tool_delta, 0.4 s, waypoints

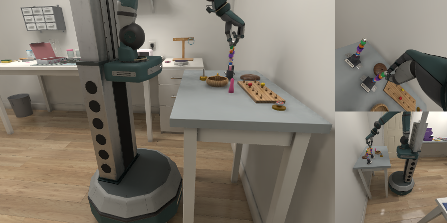R 298 65 939, 0 100 0, 100 0 -1, 0, tips 12 38 124, 17 56 125, 6 44 75. Base. Camera 1033, -1 39 92, 100 3 0

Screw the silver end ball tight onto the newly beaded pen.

R501500499500500502508t504491500i498508500m500500499 B500500500
